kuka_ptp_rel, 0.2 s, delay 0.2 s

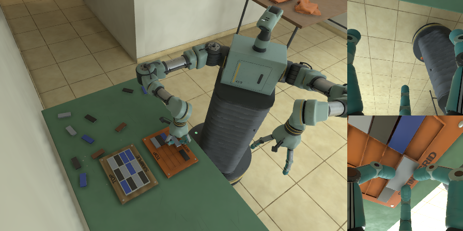R joints 81 53 -84 113 -132 111 63, 450 -266 840, 0 0 -100, -78 63 0, 30, tips 0 -25 133, 19 12 132, -18 12 132. L joints 117 24 -98 79 -108 121 -76, 533 129 1077, 0 0 -100, 0 -100 0, 142, tips 0 82 147, 71 -41 147, -71 -41 147. Torso joints 286. Base. Camera 1123 -160 1830, -64 -13 -76, -29 95 8

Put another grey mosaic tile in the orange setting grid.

R: PTP_REL {A1 -0.11, A2 -0.08, A3 -0.01, A4 0.06, A5 -0.08, A6 -0.06, A7 0.17}
R: GRIP(15.0)
